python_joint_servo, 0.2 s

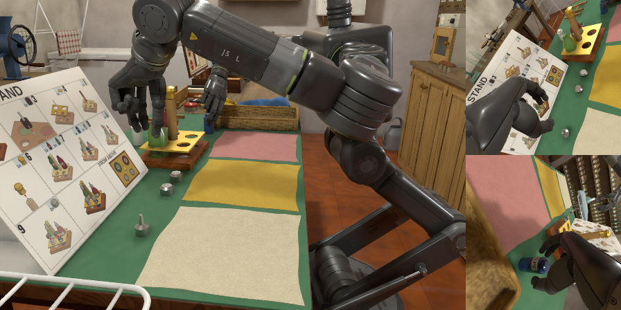R joints 100 67 -97 129 95 -41 -51, 414 -146 55, 43 7 -90, -17 99 0, 48, tips 15 15 124, 24 78 125, 6 78 125, -10 40 66, -21 39 59. L joints 94 73 -61 83 109 -85 -37, 500 419 193, 0 0 -100, -64 77 0, 36, tips 15 -21 124, 23 -72 126, 6 -72 125, -10 -40 66, -21 -39 60. Torso joints 192. Base. Camera 365 1066 385, -2 -93 -36, -100 3 0
right.servo_j([1.747, 1.172, -1.698, 2.244, 1.661, -0.724, -0.896])
right.gripper.move(0.048)
right.move_thumb(0.015, 0.015, 0.124)
right.move_index(0.024, 0.078, 0.125)
right.move_middle(0.006, 0.078, 0.125)
right.move_ring(-0.010, 0.040, 0.066)
right.move_little(-0.021, 0.039, 0.059)
left.servo_j([1.648, 1.270, -1.068, 1.448, 1.898, -1.485, -0.649])
left.gripper.move(0.036)
left.move_thumb(0.015, -0.021, 0.124)
left.move_index(0.023, -0.072, 0.126)
left.move_middle(0.006, -0.072, 0.125)
left.move_ring(-0.010, -0.040, 0.066)
left.move_little(-0.021, -0.039, 0.060)
torso.move(0.192)
base.move(0.000, 0.000, 0.000)

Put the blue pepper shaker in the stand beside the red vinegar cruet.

right.gripper.move(0.038)
right.move_thumb(0.015, 0.020, 0.124)
right.move_index(0.024, 0.073, 0.125)
right.move_middle(0.006, 0.073, 0.125)
left.move_little(-0.020, -0.039, 0.059)
